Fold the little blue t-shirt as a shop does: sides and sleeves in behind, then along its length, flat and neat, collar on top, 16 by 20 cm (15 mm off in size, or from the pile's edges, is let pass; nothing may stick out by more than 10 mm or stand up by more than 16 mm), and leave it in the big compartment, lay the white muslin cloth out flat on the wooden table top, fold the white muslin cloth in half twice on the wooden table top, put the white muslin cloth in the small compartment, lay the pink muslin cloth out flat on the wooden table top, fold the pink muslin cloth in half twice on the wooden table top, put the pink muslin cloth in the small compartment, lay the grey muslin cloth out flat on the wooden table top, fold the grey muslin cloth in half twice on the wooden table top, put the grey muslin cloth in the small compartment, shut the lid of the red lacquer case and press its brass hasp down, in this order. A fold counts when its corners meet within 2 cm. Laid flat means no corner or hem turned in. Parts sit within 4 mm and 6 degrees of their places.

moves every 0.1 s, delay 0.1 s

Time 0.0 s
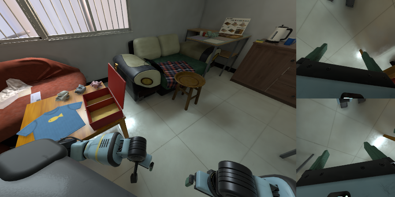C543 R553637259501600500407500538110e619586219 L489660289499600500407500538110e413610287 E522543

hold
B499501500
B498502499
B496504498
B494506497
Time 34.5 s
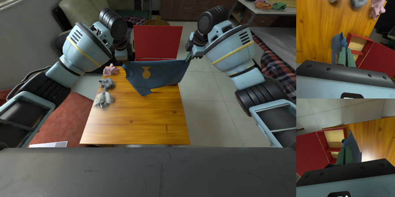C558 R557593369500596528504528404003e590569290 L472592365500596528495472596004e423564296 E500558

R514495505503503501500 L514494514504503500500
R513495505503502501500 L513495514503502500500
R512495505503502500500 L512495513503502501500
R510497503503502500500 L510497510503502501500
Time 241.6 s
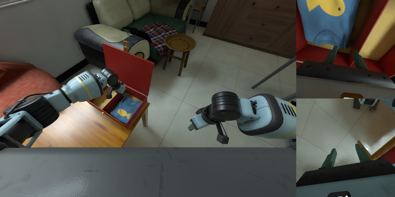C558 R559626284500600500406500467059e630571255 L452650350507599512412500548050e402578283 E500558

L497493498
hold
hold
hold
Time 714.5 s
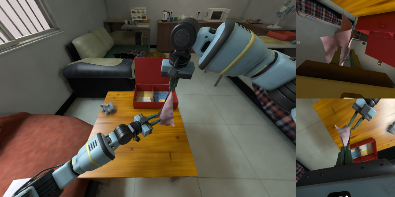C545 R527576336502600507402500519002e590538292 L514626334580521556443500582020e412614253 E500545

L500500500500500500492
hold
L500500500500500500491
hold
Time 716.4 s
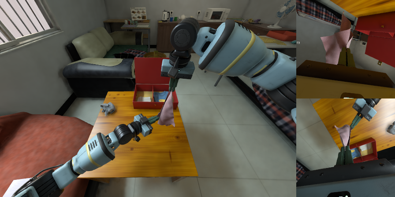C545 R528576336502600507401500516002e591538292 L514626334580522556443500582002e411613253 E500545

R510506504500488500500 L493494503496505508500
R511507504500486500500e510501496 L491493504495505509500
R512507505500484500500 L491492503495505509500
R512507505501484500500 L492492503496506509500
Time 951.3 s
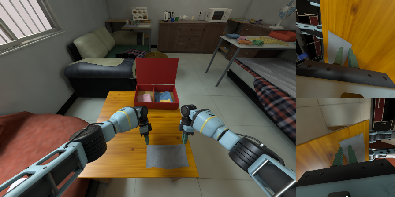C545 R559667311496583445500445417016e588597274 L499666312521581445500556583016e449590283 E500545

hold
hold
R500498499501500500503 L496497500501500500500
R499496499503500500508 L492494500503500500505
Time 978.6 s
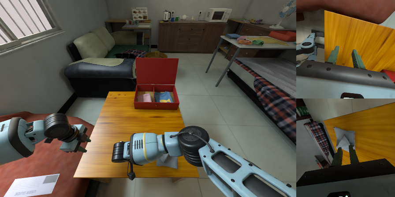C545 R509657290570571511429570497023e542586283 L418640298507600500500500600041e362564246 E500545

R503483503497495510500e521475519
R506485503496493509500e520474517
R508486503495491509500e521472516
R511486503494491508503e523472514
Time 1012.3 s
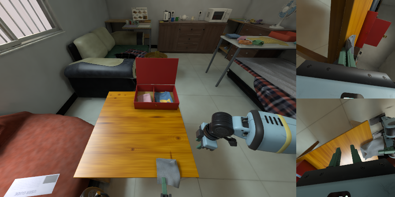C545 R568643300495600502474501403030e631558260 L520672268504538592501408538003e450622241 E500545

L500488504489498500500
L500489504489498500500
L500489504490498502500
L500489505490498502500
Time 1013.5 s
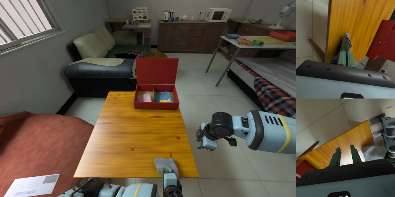C545 R568643300495600502474501403030e631558260 L519656276491577563500436577003e448619250 E500545

L498487511490498504500
L498486513490497504500
L498487513491497504500e508490515
L499489512492498504500e505475537
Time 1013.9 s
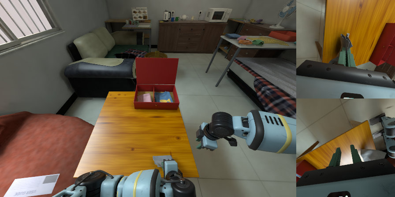C545 R568643300495600502474501403030e631558260 L519650281484585550500449586003e452615256 E500545

L497489513492498504500e503465547
L494488515490498505500e503467539
L494489514491498504500e501476526
L495488514e498484517
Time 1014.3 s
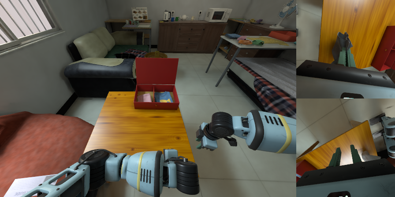C545 R568643300495600502474501403030e631558260 L517645287477589539501460592003e453602272 E500545

L494489515499499501500e495488512
L492490515e493490511
L490490516499500501500e491490511
L489490516e490489512
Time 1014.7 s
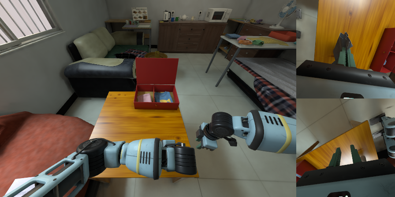C545 R568643300495600502474501403030e631558260 L514640293475590536500463593003e450597277 E500545

L488490516e489485514
L487490515499500501500e488481515
L486490515499499501500e488479516
L487491516e488479515
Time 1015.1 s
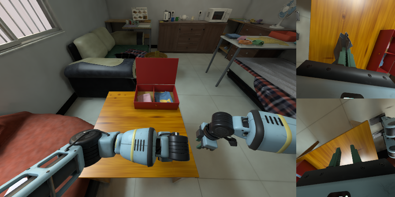C545 R568643300495600502474501403030e631558260 L508636300474590535501464593003e445590284 E500545

L486492516499500501500e487479514
L485491516499500501500e487478513
L484492516e486478512
L485492516499500501500e487478511
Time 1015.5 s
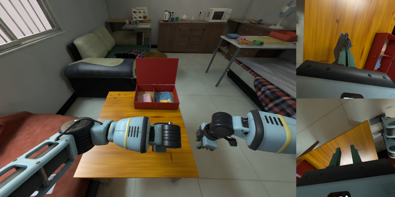C545 R568643300495600502474501403030e631558260 L502632307473590535500464593003e439580290 E500545

L485492516e488477510
L486493516499499501500e489477509
L486493516e490477508
L486494516e489481506
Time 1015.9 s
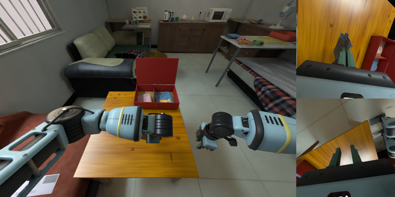C545 R568643300495600502474501403030e631558260 L496629315471590533500465594003e434570294 E500545

L487494517
L487494517500500501500
L488494516
L488494516
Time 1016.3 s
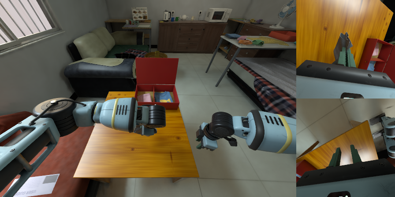C545 R568642300495600502474501403030e631558260 L490626322471590533500465594003e430566295 E500545

L487494517
L487494517
L487495517
L487495517
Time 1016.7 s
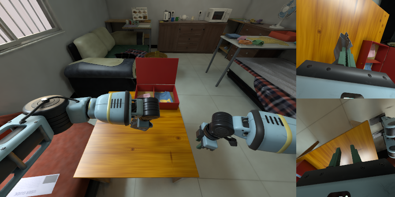C545 R568642300495600502474501403030e631558260 L484623329471590533500465594003e425563295 E500545

L487495517
L487495517500500501500
L487496517
L487496517
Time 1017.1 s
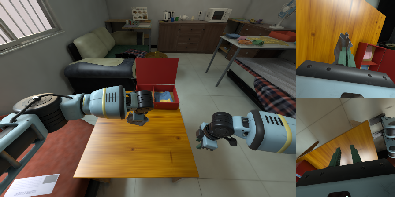C545 R568642300495600502474501403030e631558260 L479621337470589533501466594003e422561295 E500545

L487496517
L487496517
L487496517e495493500
L488497517e498493501
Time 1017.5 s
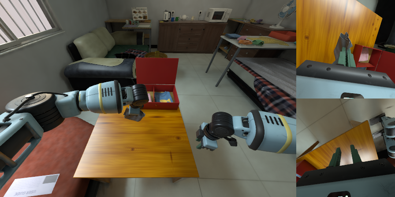C545 R568642300495600502474501403030e631558260 L473620344470589533501466594003e419559295 E500545

L489498514
L492499510
L496498506
hold
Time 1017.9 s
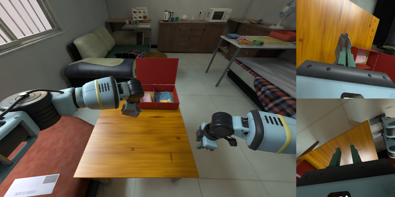C545 R568643300495600502474501403030e631558260 L469619350470589533501465594003e418558295 E500545

hold
L500500500
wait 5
L499500500
B500500499
L498500500500499501500 B500500498
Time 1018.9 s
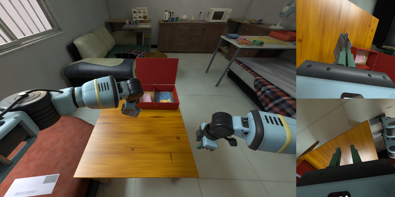C545 R568643300495600502474501403030e631558260 L468619350470589533501465594003e418558295 E500545

L496500499 B500500497
L495500499500499500500 B500500496
L494500499 B500500494
L493500498499498500500 B500500493
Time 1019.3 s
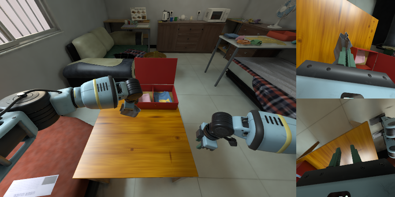C545 R568643300495600502474501403030e631558260 L466619350469589533499465594003e417558294 E500545

L491500498 B500500492
L490500498500498500500 B500500491
L489500497500498500500 B500500490
L488500496500498500500 B500500489
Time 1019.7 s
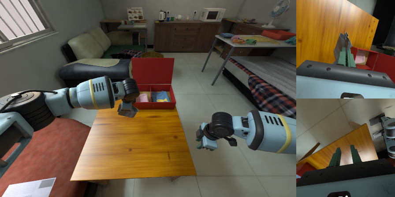C545 R568643300495600502474501403030e631558260 L462619349468589532497466594003e413558293 E500545

L487501496500497500500 B500500488
L486501496500497500500 B500501487
L485500496500497500500 B500501485
L484500495499497500500 B500500484
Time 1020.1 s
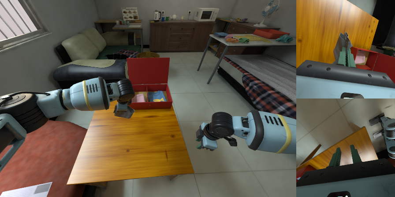C545 R568643300495600502474501403030e631558260 L456619347467589531493465593003e408559292 E500545

L483500495499497500500 B500500484
L483500494500497500500 B500500483
L482500494500496500500e485496494 B500500482
L481500493500496500500 B500500482
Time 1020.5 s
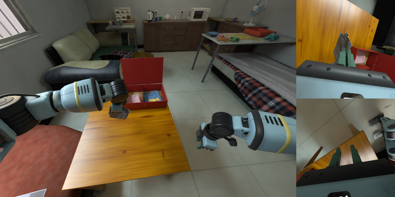C545 R568643300495600502474501403030e631558260 L448619345465589528488466593003e402558289 E500545

L480499493500496500500 B500500481
L479500492500496500500 B500500480
L479500491499496500500 B500501479
L478500491499496500500 B500501478
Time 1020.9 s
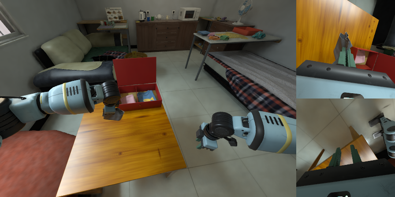C545 R568643300495600502474501403030e631558260 L439619341464589526482466592003e395557285 E500545

L477500490500495500500 B500500477
L478500489500495500500 B500500477
L478500489500495500500 B500500477
L477500489500495500500 B500500477
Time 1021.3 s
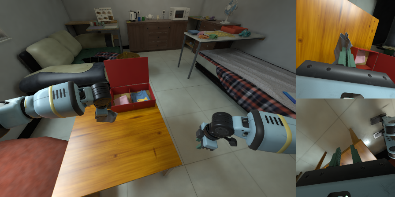C545 R568643300495600502474501403030e631558260 L429619336462589524475466591003e387557280 E500545

L477500488500495500500 B501500477
L478500487499495500500e484495487 B501501476
L477500487499495500500 B500501475
L477500487500495500500 B500500475
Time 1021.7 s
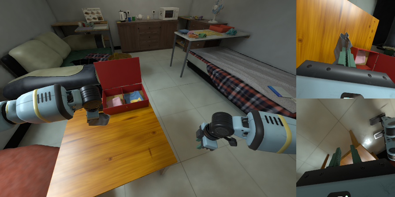C545 R568643300495600502474501403030e631558260 L419619331460589520469466589003e380556274 E500545

L477500485500495500500 B500500476
L478500485500496500500 B500500476
L478500485500495500500 B500500475
L478500485500495500500 B500501475
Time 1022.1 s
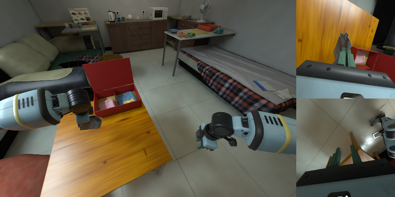C545 R568643300495600502474501403030e631558260 L409619324459589518462465586003e373556267 E500545

L479500484499495500500 B500501476
L479501483499495500500 B500500476
L480500483500495500500 B500500476
L481499484500495500500 B500500476
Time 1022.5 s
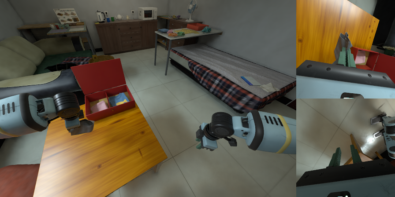C545 R568643300495600502474501403030e631558260 L400619317458589515456466583003e367555259 E500545

L480500484500495500500 B500500476
L481501483500496500500 B500500477
L482500483499496500500 B500501477
L483500483499495500500 B500501478
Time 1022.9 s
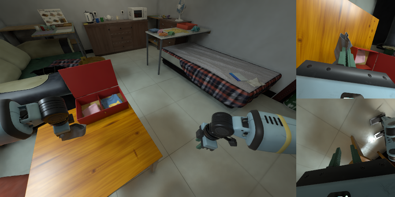C545 R568643300495600502474501403030e631558260 L391619310457589512450466580003e362554250 E500545

L484500483500495500500 B500500479
L484500483500496500500 B500500479
L485500484500496500500 B500500479
L486500485500496500500 B500500480
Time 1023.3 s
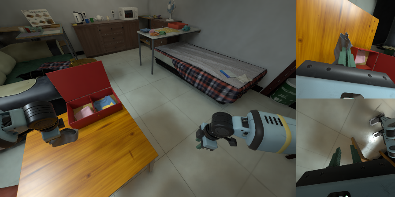C545 R568643300495600502474501403030e631558260 L384619303456589509445466576003e358552242 E500545

L486500485500496500500 B500500481
L487500485499497500500 B500501482
L488500485499497500500 B500501483
L489500486500496500500 B500500483
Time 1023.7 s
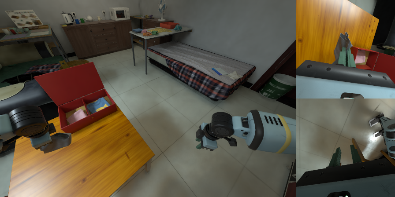C545 R568643300495600502474501403030e631558260 L379619296456589506441466573003e356551235 E500545

L490500487500497500500 B500500484
L491500488500497500500 B500500486
L491500488500497500500 B500500487
L491500489500498500500 B500500487
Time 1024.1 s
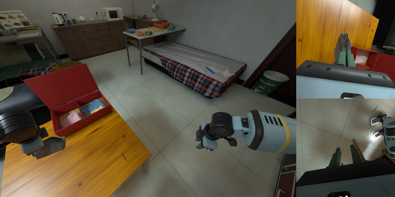C545 R568643300495600502474501403030e631558260 L374619290455589504438466570003e354549229 E500545

L493500490500498500500 B500500488
L494500491500498500500 B500500489
L495500492500498500500 B500500491
L495500493500498500500 B500500492
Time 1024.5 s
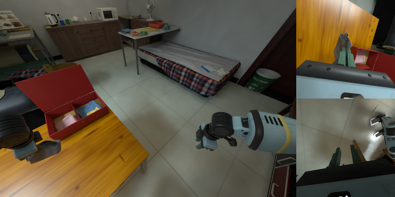C545 R568643300495600502474501403030e631558260 L371619286455589503436465568003e354548224 E500545

L495500493 B500500493
L496500494499499500500 B500500494
L497500496 B500500495
L498500497500499500500 B500500496
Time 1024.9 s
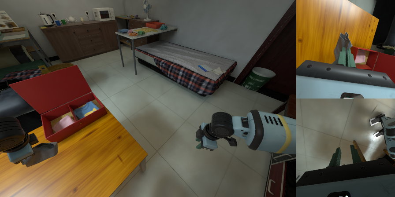C545 R568643300495600502474501403030e631558260 L370619284455589502435466567003e353547222 E500545

hold
L499500499 B500500499
hold
hold
hold
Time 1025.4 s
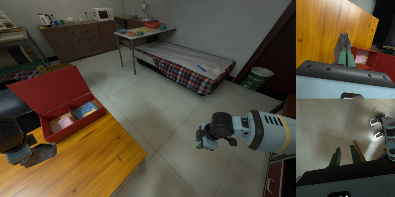C545 R568643300495600502474501403030e631558260 L369619283455589502434465567003e353547221 E500545

E505500
E525500
E556500
E590500
E616500
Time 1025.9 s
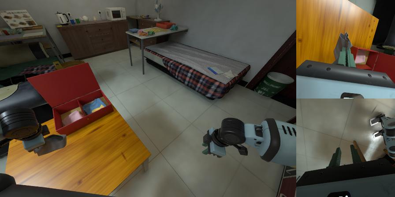C545 R580643286495600503456501410030e634558234 L382619308456589510448465578003e354547249 E511545

E629500
E625500
E606500
E573499
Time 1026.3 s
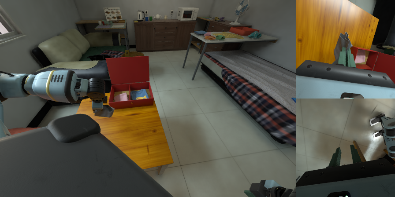C545 R598643236498600505416501446030e618558164 L439619357468589532496465594003e385547321 E542545

hold
hold
hold
hold
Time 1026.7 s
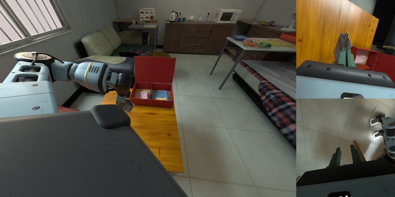C545 R598643223498600505409501458030e608558149 L457619364472589536509465593003e399547336 E550545

hold
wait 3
R500502500e499505499
R500504500e498511497
R500506499e498513497 L500499500
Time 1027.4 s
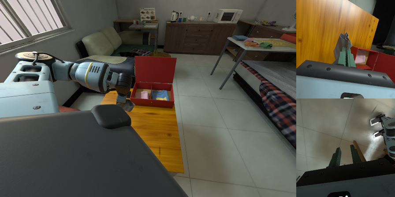C545 R598643223498600505409501458030e607560148 L457618364472589536509465593003e399547336 E550545

R500507499e498513497 Le498505499
R500508500e498515498 Le498506499
R500510500e499516498 Le498507499
R500511500e499517498 Le498508499
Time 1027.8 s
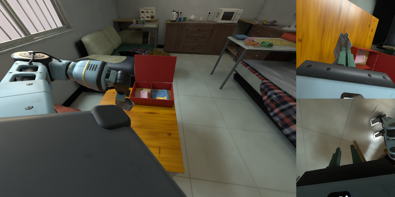C545 R597643222498600505409501458030e606563146 L456615363472589536509465593003e397546334 E550545

R500513500e499519498 Le498510498
R500514500e499520498 Le498511498
R500515499e499521498 L500499500e498512498
R500516500e499522498 Le498512498
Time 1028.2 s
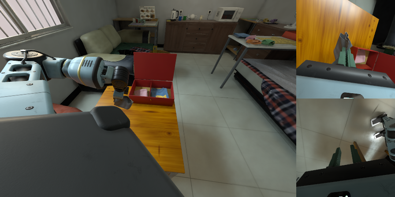C545 R595643221498600505409501458030e604565144 L454608362472589536509465593003e395544333 E550545

R500517500e499523499 Le498513498
R500518500e499524499 Le498515498
R500519500e499524499 Le498516498
R500520500e500524499 Le499515499
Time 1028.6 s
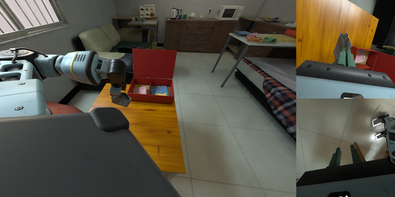C545 R594643219498600505409501458030e602568142 L453600361472589536509465593003e392542330 E550545

R500520500e500526499 Le499516499
R500520500e500526499 Le499518499
R500520500e500525499 L500499501e499519499
R500520500e500525500 Le500518500
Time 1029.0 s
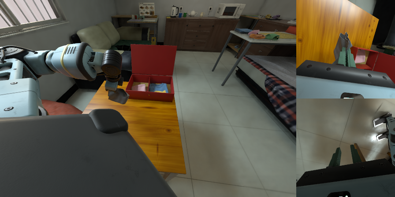C545 R591643217498600505409501458030e600569140 L451590359473589536509465593003e389540328 E550545

R500519500e501525500 Le501518500
R500519500e501525499 Le501519500
R500519500e500525499 Le501519501
R500517500e500523500 Le502518501
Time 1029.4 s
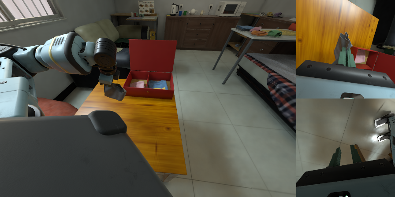C545 R589641215498600505409501458030e597571137 L448581357473589536509465593003e387539326 E550545

R500517500e501522500 L499501500e502517502
R501516500e501522500 Le502516502
R501515500e500521500 Le503515502
R500514500e500519500 Le503513502
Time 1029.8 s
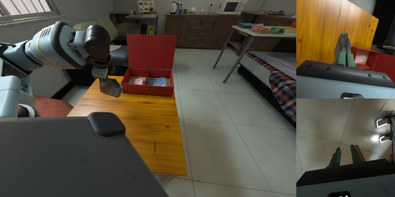C545 R587640213498600505409501458030e595572135 L446572355473589535509466593003e386537325 E550545

R500512500e500517500 Le502508501
R500511500e500515500 L500502500500500501500e502504500
R499510500e499514500 Le501502500
R500508500e499512500
